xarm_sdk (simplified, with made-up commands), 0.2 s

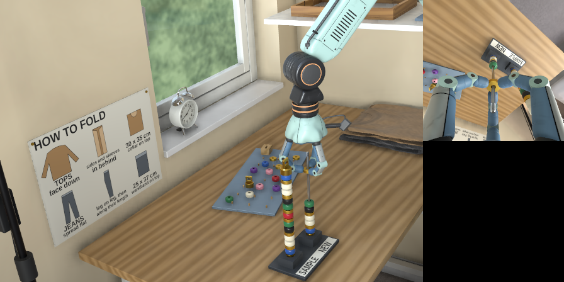R 295 330 205, 0 0 -100, -5 100 0, 18, tips 0 -18 132, 15 8 132, -15 7 132. Base. Camera -259 1373 817, 57 -72 -40, -80 -59 -10
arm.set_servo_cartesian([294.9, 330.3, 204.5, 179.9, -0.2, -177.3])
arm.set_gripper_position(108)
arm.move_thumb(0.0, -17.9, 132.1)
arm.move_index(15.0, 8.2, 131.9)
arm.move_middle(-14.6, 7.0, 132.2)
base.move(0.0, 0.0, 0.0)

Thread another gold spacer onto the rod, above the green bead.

arm.set_servo_cartesian([295.0, 330.3, 204.6, 179.8, -0.1, -177.3])
arm.set_gripper_position(20)
arm.move_thumb(0.0, -15.2, 130.1)
arm.move_index(9.5, 5.0, 128.4)
arm.move_middle(-9.9, 4.9, 129.9)
base.move(-0.1, 0.1, 0.0)
